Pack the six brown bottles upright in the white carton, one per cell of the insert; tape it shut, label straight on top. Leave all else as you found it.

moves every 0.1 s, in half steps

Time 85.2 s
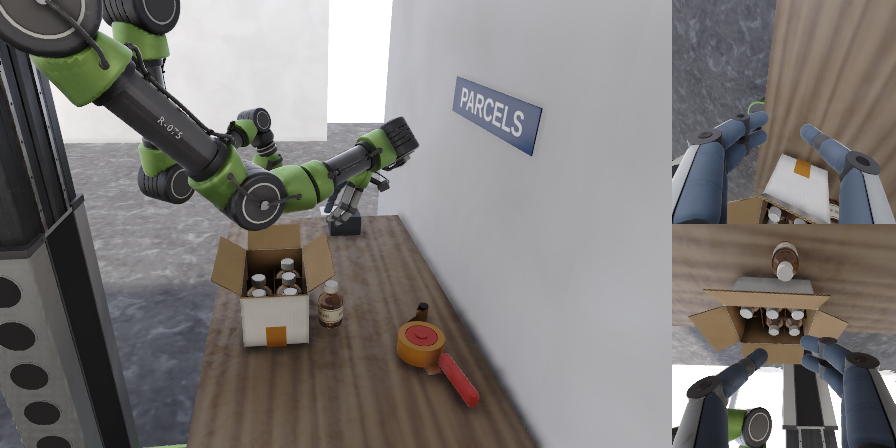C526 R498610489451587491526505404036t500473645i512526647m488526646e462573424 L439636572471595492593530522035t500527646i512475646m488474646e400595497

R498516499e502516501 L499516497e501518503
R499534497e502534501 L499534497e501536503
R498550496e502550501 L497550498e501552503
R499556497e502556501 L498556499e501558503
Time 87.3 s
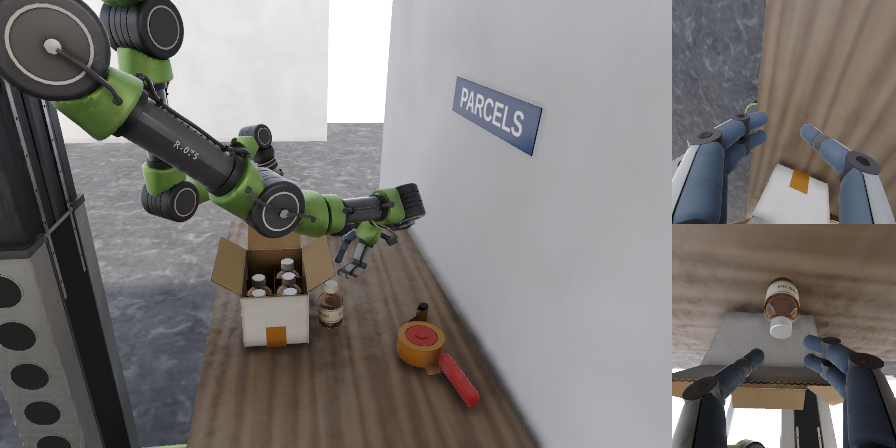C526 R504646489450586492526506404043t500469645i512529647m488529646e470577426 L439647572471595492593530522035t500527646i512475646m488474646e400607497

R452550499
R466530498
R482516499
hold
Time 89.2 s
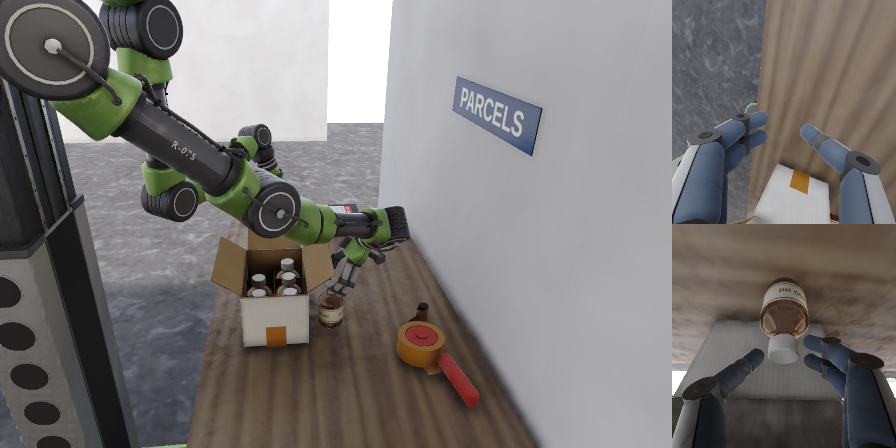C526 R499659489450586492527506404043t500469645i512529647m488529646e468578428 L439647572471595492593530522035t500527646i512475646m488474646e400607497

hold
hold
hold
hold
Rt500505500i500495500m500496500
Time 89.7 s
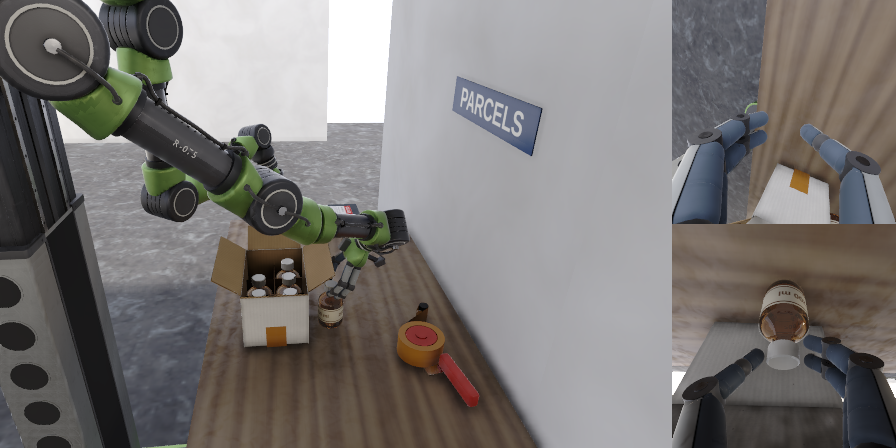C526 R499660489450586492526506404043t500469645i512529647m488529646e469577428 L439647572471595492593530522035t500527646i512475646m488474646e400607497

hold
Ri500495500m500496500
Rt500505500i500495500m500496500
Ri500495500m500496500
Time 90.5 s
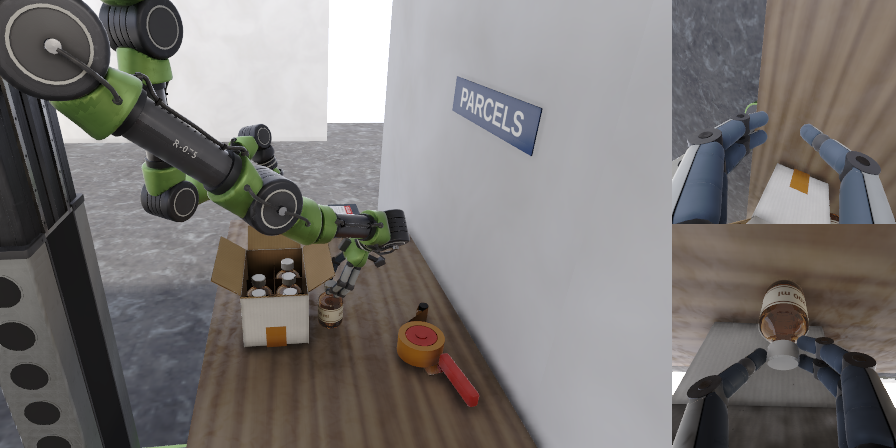C526 R499660489450586492526506404031t500473645i512523646m488520647e469577428 L439647572471595492593530522035t500527646i512475646m488474646e400607497

Rm500495500
Rt500504499i500498500m500497499
Rt500510497i500493498m500494497
Rt500511497i500493498m500494497
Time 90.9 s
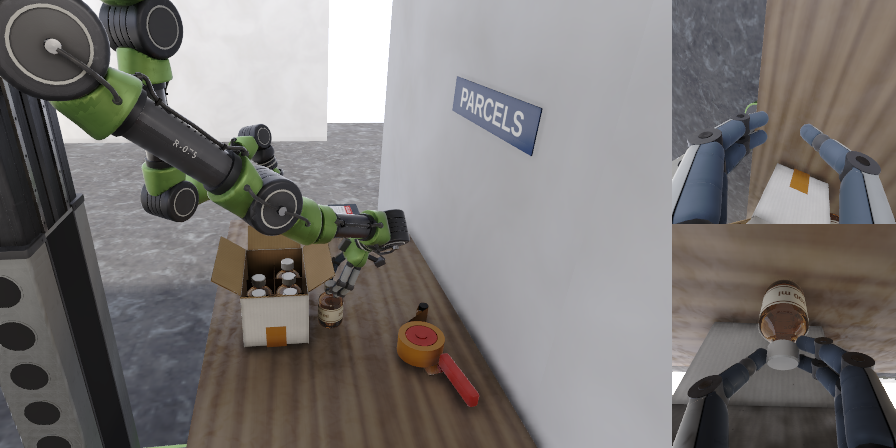C526 R499660489450586492526506404028t500475645i512521646m488519646e469577428 L439647572471595492593530522035t500527646i512475646m488474646e400607497

Ri500493498m500492497
R505488499t500511497i500492498m500490497
R514470499t500513496i500490497m500489496
R530444501
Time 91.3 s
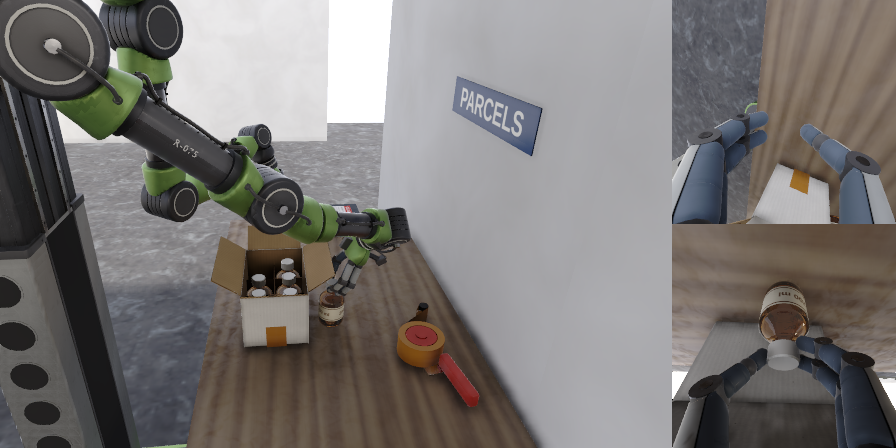C526 R499659489450586492526506404027t500476645i512521646m488519646e469577428 L439647572471595492593530522035t500527646i512475646m488474646e400607497

R545418503t500514496i500489497m500488497
R557396506500504500500t500514495i500488496m500487496
R563382512500506500500t500516494i500486495m500486495
R557376522500516500500t500518493i500485495m500484494
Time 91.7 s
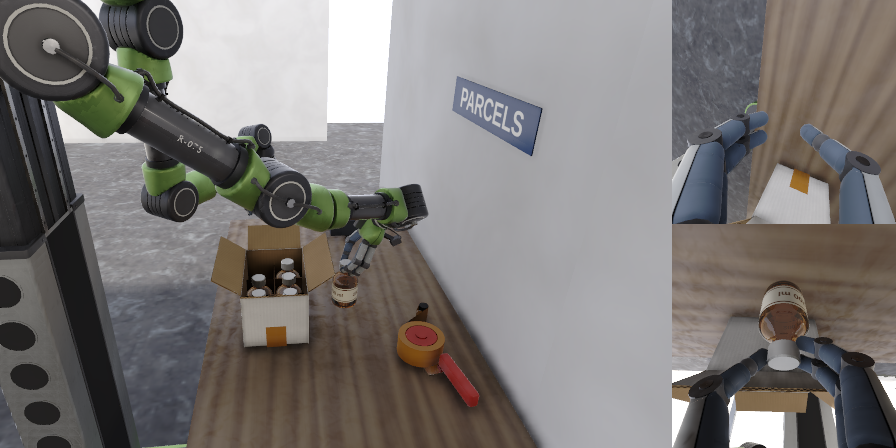C526 R507645491450586493525506403026t500477644i512521646m488518646e473574428 L439647572471595492593530522035t500527646i512475646m488474646e400607497

R544374536500528500500t500519493i500484494m500483493
R527374549500536500500
R506374557500536500500
R488374560502536501500
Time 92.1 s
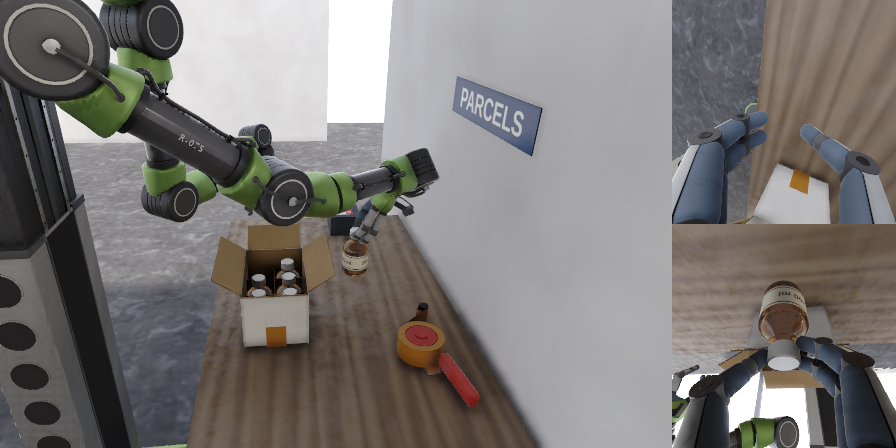C526 R513624499450587501507506400026t500477644i512521646m488518646e473573429 L439647572471595492593530522035t500527646i512475646m488474646e400607497

R472376563502536501500
R457386561502538501500
R438400556499540502500
R432420548499538502500
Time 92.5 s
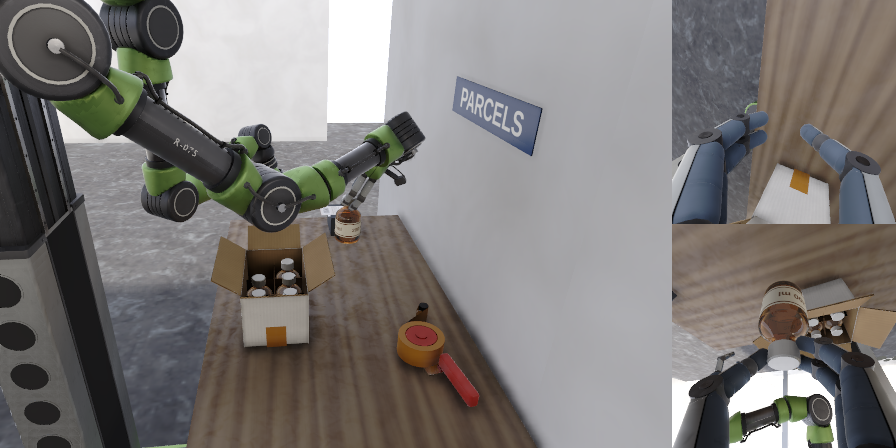C526 R507607509451587512487506401026t500477644i512521646m488518646e468577430 L439647572471595492593530522035t500527646i512475646m488474646e400607497

R437436539501532503500
R452456525502522501500
hold
R486486503
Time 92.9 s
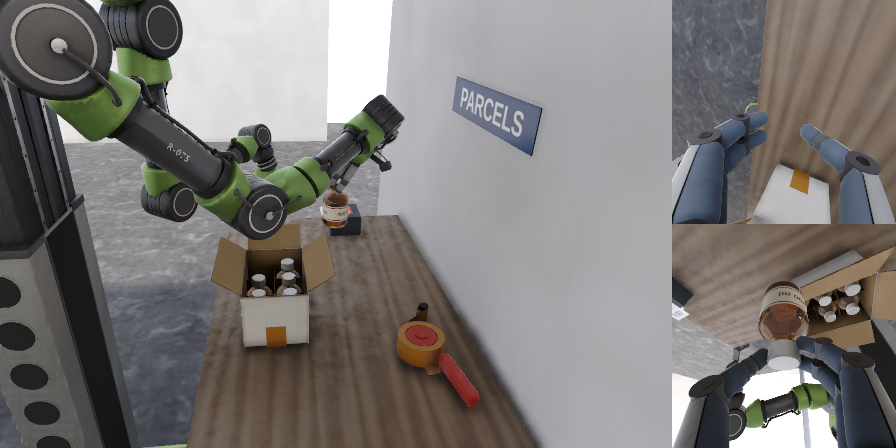C526 R500600513453586518475506403026t500477644i512521646m488518646e462581430 L439647572471595492593530522035t500527646i512475646m488474646e400607497

hold
hold
hold
hold
B497500500
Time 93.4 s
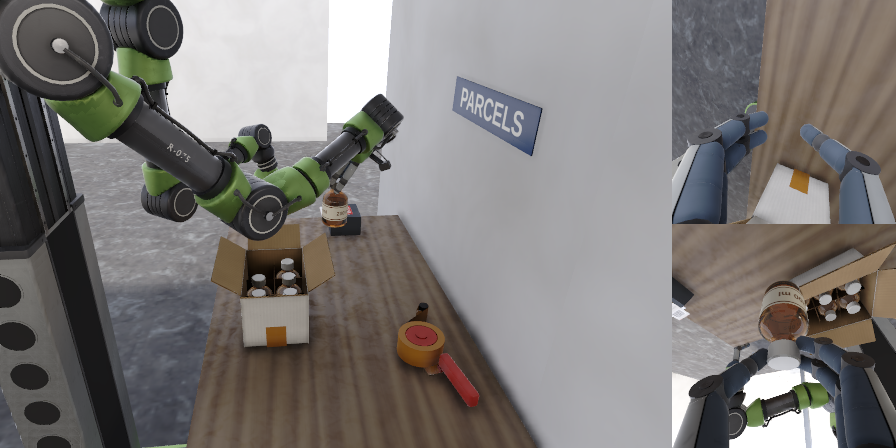C526 R500600513453586518475506403026t500477644i512521646m488518646e462581430 L439647572471595492593530522035t500527646i512475646m488474646e400607497

B486500500
B471501500
B457501500
B447501500
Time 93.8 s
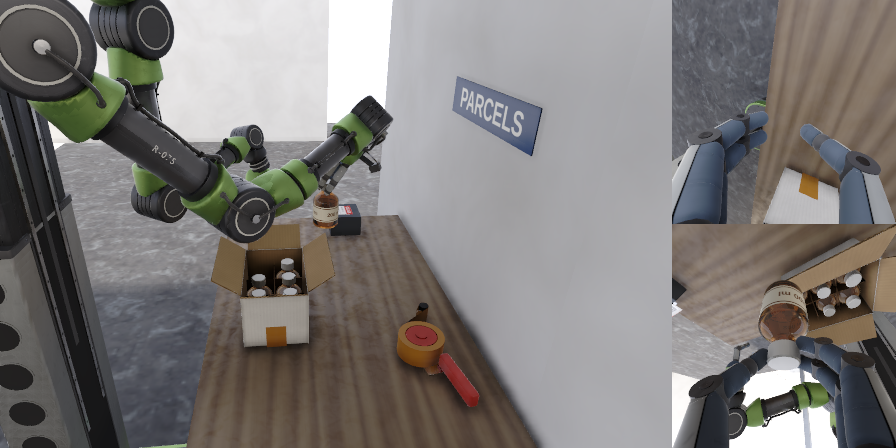C526 R491601512452586518475506403026t500477644i512521646m488518646e451581429 L430648571470595492593531522035t500527646i512475646m488474646e390607495

B440501501
B437501501
R505500499 B440501501
B447501500
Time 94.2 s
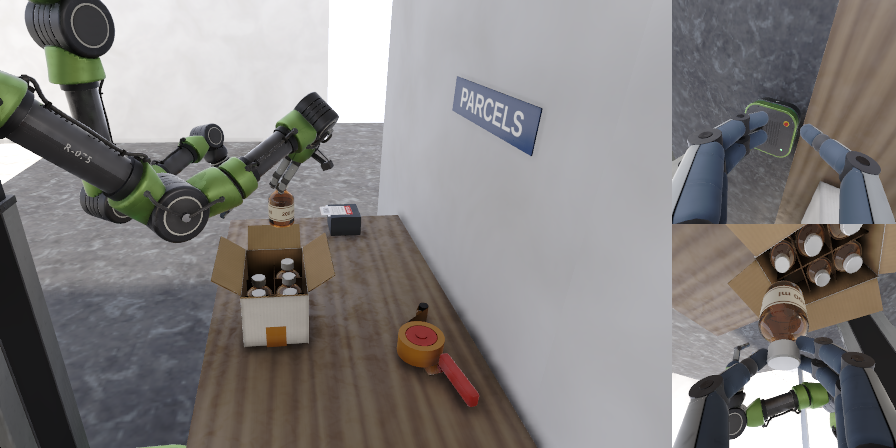C526 R463600509453586518475506403026t500477644i512521646m488518646e426581426 L402647567471595492593530522035t500527646i512475646m488474646e364607492

B457501500
B470500500
B485500500
hold
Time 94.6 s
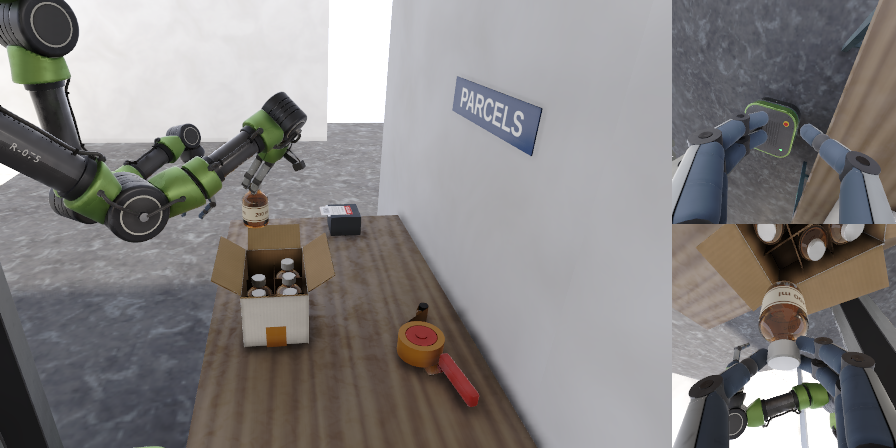C526 R449600507453586518475506403026t500477644i512521646m488518646e413581424 L389647566471596492593530522035t500527646i512475646m488474646e351607491

hold
hold
hold
L492496498
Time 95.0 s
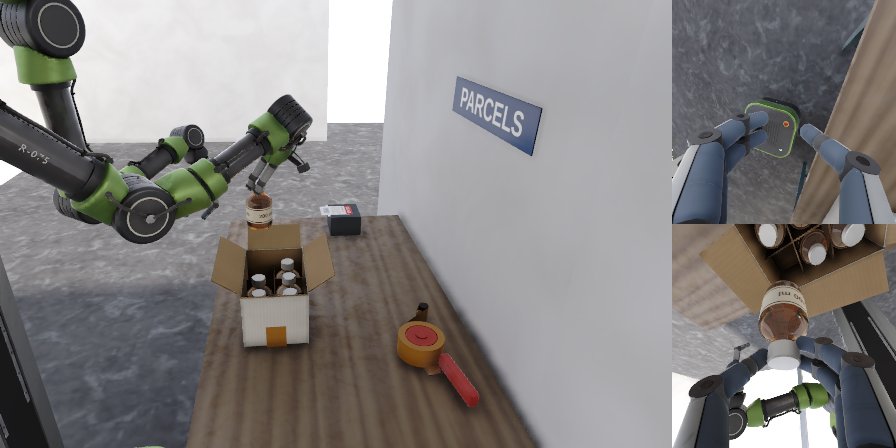C526 R452601508452586518475506403026t500477644i512521646m488518646e414581424 L391648566470595492593531522035t500527646i512475646m488474646e351607491

hold
hold
hold
hold
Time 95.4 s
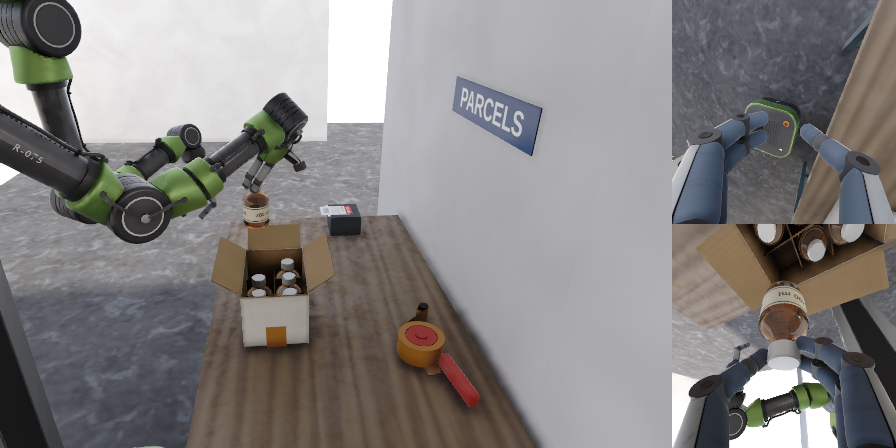C526 R450600507453586518475506403026t500477644i512521646m488518646e413581424 L390647566471595492593530522035t500527646i512475646m488474646e351607491

hold
hold
hold
R496520495
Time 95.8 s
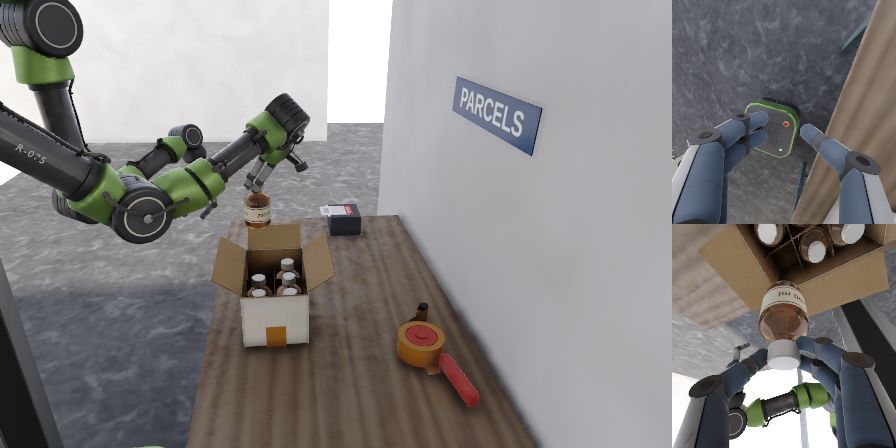C526 R451600507452586518475506403026t500477644i512521646m488518646e413581424 L390647566471595492593530522035t500527646i512475646m488474646e351607491

R498544496
R499576495
R500594496
R500592496499502497500
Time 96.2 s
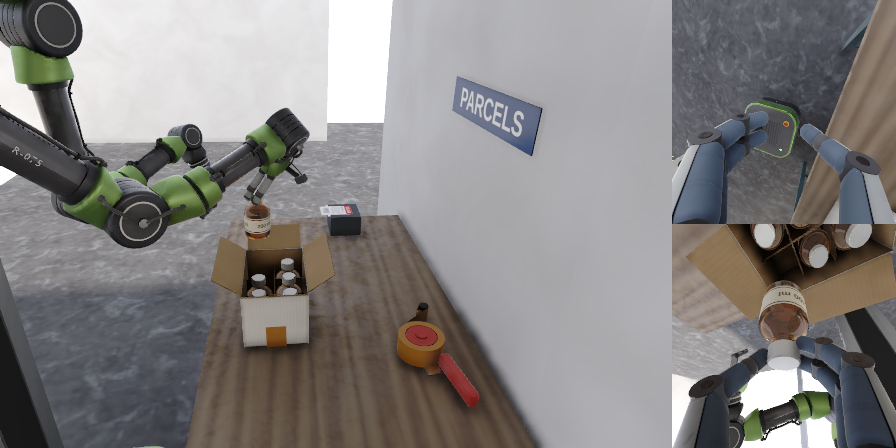C526 R451609507452586518475506403026t500477644i512521646m488518646e412583422 L390647566471595492593530522035t500527646i512475646m488474646e351607491

R498578496
R497550498
hold
R498508496500500500500
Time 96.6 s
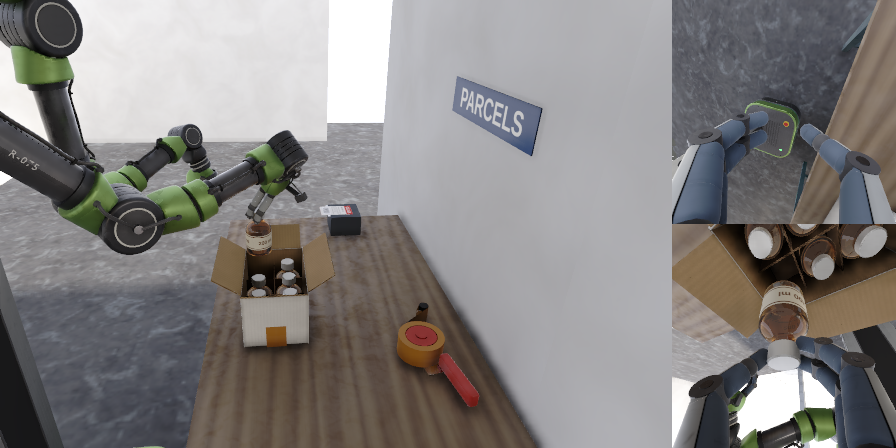C526 R451620507453587518474506403026t500477644i512521646m488518646e410585421 L390647566471595492593530522035t500527646i512475646m488474646e351607491

Rt500518494i500483494
R499498497
hold
R498502499
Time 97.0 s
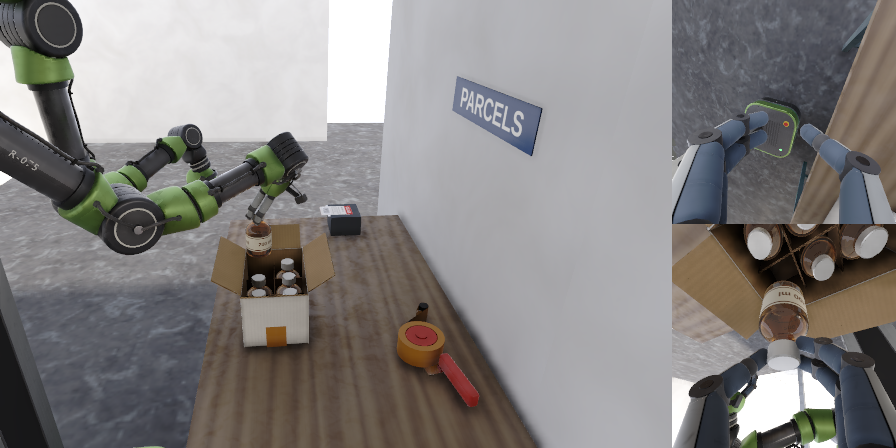C526 R451620507453587518474506403026t500477644i512521646m488518646e410585421 L390647566471595492593530522035t500527646i512475646m488474646e351607491

R498522499
R499548497
R498570496
R498582496
